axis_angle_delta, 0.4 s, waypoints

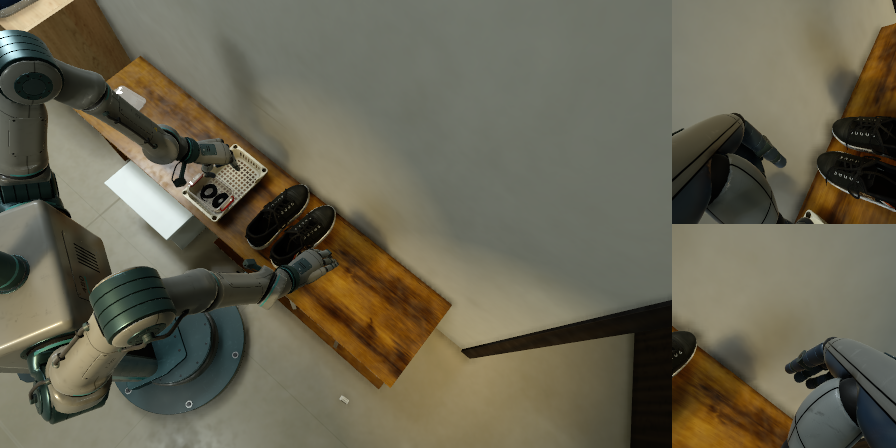R 556 -123 771, 13 -6 -99, 93 36 10, 93, tips 15 -10 122, 21 103 119, 4 105 123, -13 105 119, -28 102 98. L 449 239 772, 3 5 -100, -99 11 -3, 32, tips 15 -12 122, 15 -82 123, 7 -36 87, -9 -31 79, -18 -32 71. Camera 466 -383 1849, 18 31 -94, 91 -42 4

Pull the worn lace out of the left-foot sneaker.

right position: -2.1 4.8 -0.6; rotation: -0.31 -0.45 0.84 16.7
left position: 3.4 -1.0 -0.8; rotation: 0.19 -0.13 -0.97 16.4; gripper: 1.5; thumb: 0.0 -0.9 0.0; index: 0.1 1.9 0.0; middle: 0.0 0.0 0.0; ring: 0.0 0.0 0.0; little: 0.1 0.0 0.0
